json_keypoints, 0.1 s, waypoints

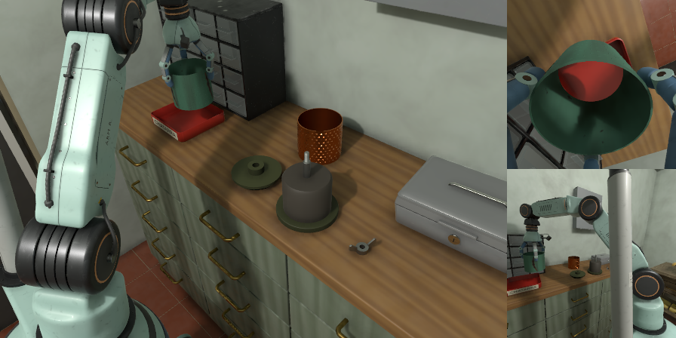R 442 356 179, -1 0 -100, -54 84 0, 104, tips 0 -61 147, 52 30 147, -52 29 146. Base. Camera -82 -541 638, 49 62 -62, 74 -67 -8
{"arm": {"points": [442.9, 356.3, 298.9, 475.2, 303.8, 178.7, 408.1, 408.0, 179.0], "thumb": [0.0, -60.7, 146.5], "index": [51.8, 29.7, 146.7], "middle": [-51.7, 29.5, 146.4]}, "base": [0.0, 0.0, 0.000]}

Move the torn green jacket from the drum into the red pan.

{"arm": {"points": [439.6, 397.5, 278.9, 469.1, 352.4, 158.6, 409.8, 444.1, 159.2], "thumb": [0.0, -50.0, 146.7], "index": [36.3, 22.0, 146.6], "middle": [-35.9, 20.4, 146.3]}, "base": [0.2, 0.4, 0.000]}
